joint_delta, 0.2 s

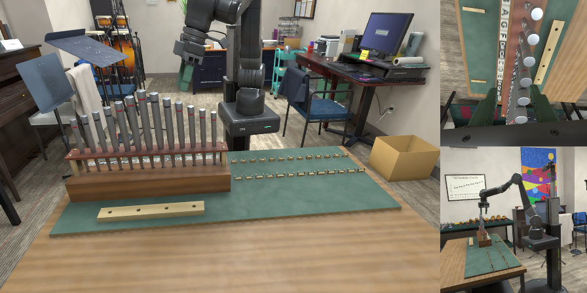R joints 28 28 74 -17 68 61, 482 -364 347, 4 -32 -95, 100 10 1, 45. Torso joints 479. Base. Camera 1214 -416 541, -85 19 -48, 22 98 0

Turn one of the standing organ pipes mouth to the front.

R516534437530565550500 B500500500
